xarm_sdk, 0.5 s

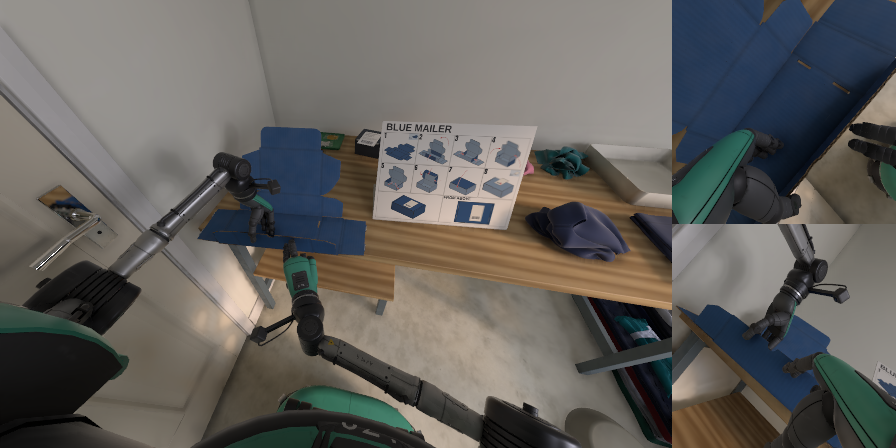R 416 208 800, 62 32 -72, 64 33 70, 96, tips 15 -12 123, 24 104 125, 6 107 125, -10 40 66, -22 39 60. L 477 331 829, -53 10 -84, -83 13 54, 68, tips 15 -23 125, 21 -106 124, 4 -107 125, -12 -107 121, -28 -103 103. Base. Head 12 42. Camera 119 16 1329, 66 15 -74, 21 -98 -2
right.set_servo_cartesian([416.5, 207.8, 799.9, 136.0, 0.1, 117.3])
right.set_gripper_position(850)
right.move_thumb(14.8, -12.0, 123.0)
right.move_index(24.0, 104.5, 124.8)
right.move_middle(6.5, 106.8, 125.5)
right.move_ring(-10.1, 40.3, 66.3)
right.move_little(-21.6, 38.9, 59.9)
left.set_servo_cartesian([477.3, 331.4, 828.6, 147.3, 0.7, -99.4])
left.set_gripper_position(605)
left.move_thumb(14.8, -23.2, 125.1)
left.move_index(21.3, -105.9, 124.1)
left.move_middle(3.9, -107.0, 125.5)
left.move_ring(-12.2, -107.2, 121.4)
left.move_little(-27.9, -103.4, 102.8)
base.move(0.0, 0.0, 0.0)
head.move(12.0, 42.5)

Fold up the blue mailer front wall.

right.set_servo_cartesian([410.5, 197.2, 804.9, 139.1, 0.0, 117.6])
right.set_gripper_position(846)
right.move_thumb(14.8, -12.1, 123.4)
right.move_index(24.2, 106.1, 124.9)
right.move_middle(6.5, 106.9, 125.1)
right.move_ring(-10.3, 40.1, 67.0)
right.move_little(-21.1, 38.6, 60.0)
left.set_servo_cartesian([472.4, 332.9, 819.1, 144.7, 0.4, -99.5])
left.set_gripper_position(629)
left.move_thumb(11.1, -24.4, 122.9)
left.move_index(21.3, -106.1, 124.3)
left.move_middle(3.9, -114.6, 124.7)
left.move_ring(-12.1, -107.3, 121.3)
left.move_little(-28.1, -105.0, 102.4)
base.move(-0.1, 0.1, 0.0)
